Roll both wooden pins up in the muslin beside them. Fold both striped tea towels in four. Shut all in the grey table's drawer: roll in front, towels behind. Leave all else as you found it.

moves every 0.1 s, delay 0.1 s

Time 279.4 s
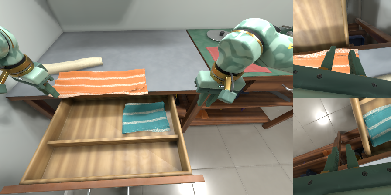C552 R553585310499600500401499511018e620538281 L409588323500600509405498530032e372545257 E497552

R508498499
hold
R500500499500501500500
R500500500
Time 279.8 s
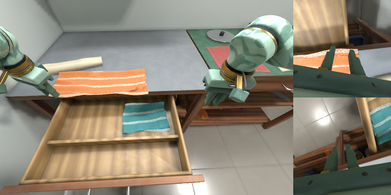C552 R557584310500600500401499512018e622538278 L409588323500600509405498530032e372545257 E497552

hold
hold
hold
L503498502500499500540
L507496505499497500540
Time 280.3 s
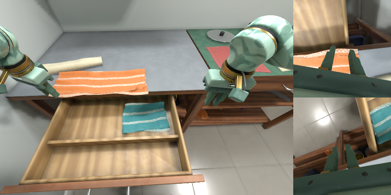C552 R557584310499600500401499513018e622538278 L409588323500600509405497530032e372545257 E497552

L513494508498496500540
L518492511498494500524
L522491514498493500500
L523491516498492500500
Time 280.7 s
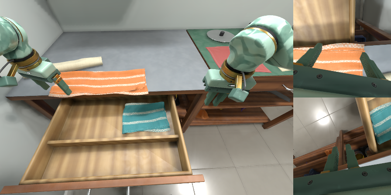C552 R557584310499600500401499513018e622538278 L415586327500600506403498523092e375544263 E497552

L524493516498492500500
L523495514499493500500
L522498513499494500500
L522500513499495499500
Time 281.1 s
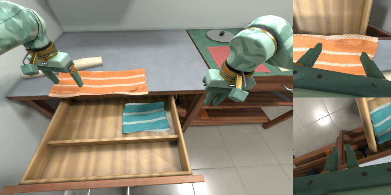C552 R557584310500600500401499513018e622538278 L425584334499600503401499512092e382541273 E497552

L524503513499495499500
L525504513500495500500
L526505513500495500500
L526505513499495500500
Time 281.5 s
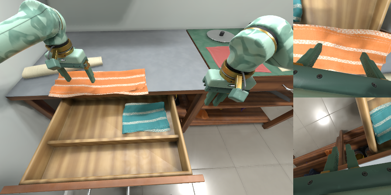C552 R557584310500600500401499513018e622538278 L435585339500600502400499505092e390541281 E497552

L525506513499495500500
L523506512500496500500
L520506510500496500500
L517504508500497500500
